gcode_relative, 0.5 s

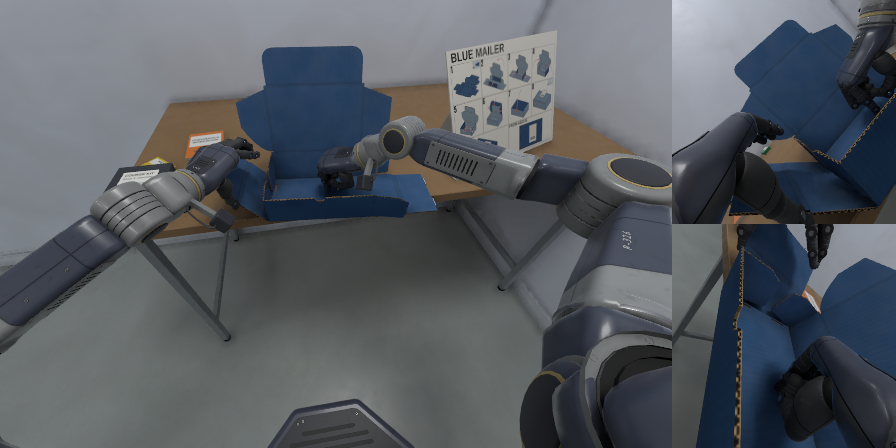R 609 -71 815, 23 9 -97, 50 84 19, 0, tips 21 44 81, 17 51 125, 6 44 74, -10 40 66, -22 39 60. L 580 118 893, 58 -20 -79, -67 42 -61, 96, tips 16 15 122, 21 -104 125, 4 -106 125, -12 -107 122, -28 -104 102. Base. Head -8 48. Camera 108 -12 1239, 67 -10 -74, -14 -99 0

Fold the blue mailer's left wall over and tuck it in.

T1 G91 G1 X-0.4 Y-0.4 Z0.1
T1 M100 (index) 0.1 -1.0 0.2
T2 G91 G1 X-15.2 Y-59.0 Z26.6 A7.4 B0.2 C-13.3 S96.0
T2 M100 (thumb) -0.2 -2.8 1.1
